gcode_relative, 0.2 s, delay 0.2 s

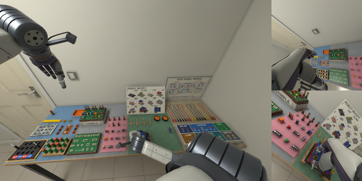R 396 -237 92, 0 -1 -100, 89 -46 0, 9, tips 17 30 124, 16 65 126, 7 44 66, -10 41 57, -22 41 52. L 612 -8 589, 0 0 -100, -100 0 0, 96, tips 15 12 123, 21 -106 124, 4 -106 125, -13 -107 122, -28 -104 102. Base. Camera 119 -53 788, 65 -50 -57, -61 -80 0

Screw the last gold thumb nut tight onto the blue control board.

T1 G91 G1 X-0.6 Y0.2 Z-0.5 A-0.1 B0.0 C17.9 S1.7
T1 M100 (thumb) -0.1 2.8 0.0
T1 M100 (index) 0.0 -4.0 -0.4
T1 M100 (middle) 0.0 -1.0 2.7
T1 M100 (ring) 0.0 -1.0 2.8
T1 M100 (little) 0.5 -1.0 2.2
